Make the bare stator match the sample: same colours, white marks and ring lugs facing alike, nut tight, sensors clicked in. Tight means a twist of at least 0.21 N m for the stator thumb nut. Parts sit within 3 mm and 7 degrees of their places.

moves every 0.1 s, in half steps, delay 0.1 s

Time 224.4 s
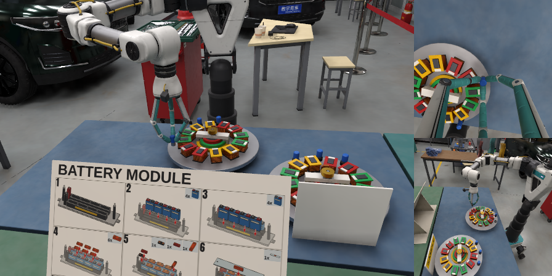C529 R473615469500600500410500544011t500488698i511507699m491505699e398535515

R618464595501480501500
R618468595501480501500
R618480595501480501500m527486487e568494453
R619494596501480499500
R618512595501480499500
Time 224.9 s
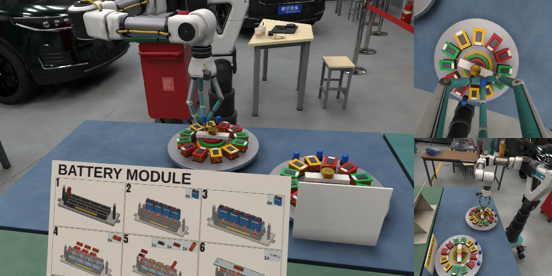C529 R498610488499600500405499530011t500488698i511507699m491506699e412534505

R615526595501480499500
R605538587500482500500
R590542575500484500500
R564544554
R539540532501494499500
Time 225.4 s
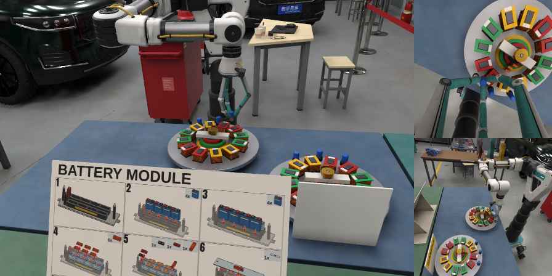C529 R519617505499600500402499518011t500488698i511507699m491506699e431540497

R518528516
hold
hold
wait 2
R501502504499500499500
R501506504
